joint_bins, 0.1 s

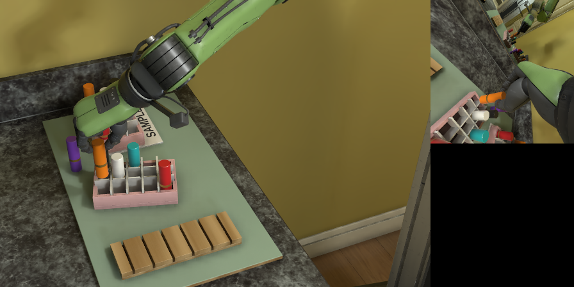R joints -5 44 88 -66 38, 410 -557 140, -22 -37 -90, 81 -58 4, 8, tips 15 29 124, 15 62 126, 6 44 67, -10 42 59. Torso joints 858. Base. Camera 1030 86 814, -66 -43 -61, -55 84 0

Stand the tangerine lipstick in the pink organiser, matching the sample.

129 127 127 129 127 0 128 128 128 128 128 128 128 128 128 128 128 128 128 128 128 128
